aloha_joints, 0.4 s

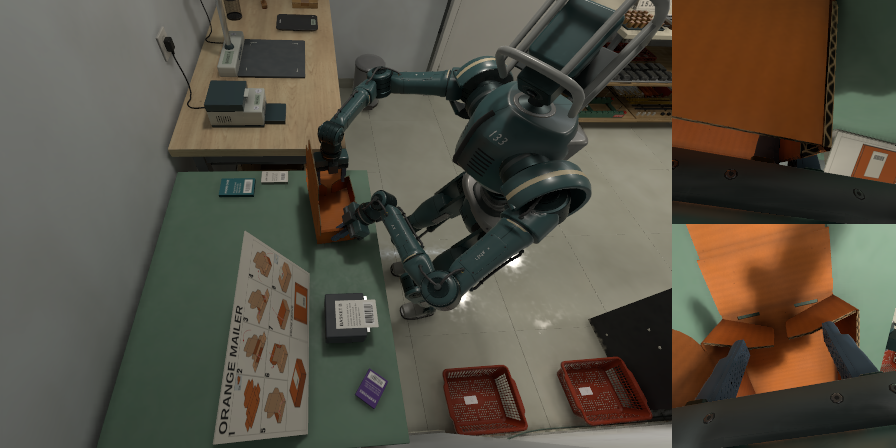R joints 76 27 -84 83 79 -89 -41, 505 -118 78, -3 0 -100, -99 -11 3, 76. L joints 57 30 -84 108 18 -83 85, 506 92 39, 66 6 -75, -9 100 0, 9. Torso joints 392. Base. Camera 595 600 901, -9 -54 -84, -99 9 5
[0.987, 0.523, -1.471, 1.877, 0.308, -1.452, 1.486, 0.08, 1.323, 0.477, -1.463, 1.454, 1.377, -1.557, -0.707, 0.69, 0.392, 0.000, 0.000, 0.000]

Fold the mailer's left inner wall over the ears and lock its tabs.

[0.981, 0.536, -1.470, 1.874, 0.304, -1.437, 1.481, 0.05, 1.307, 0.474, -1.473, 1.435, 1.377, -1.551, -0.720, 0.70, 0.391, 0.000, 0.000, 0.000]
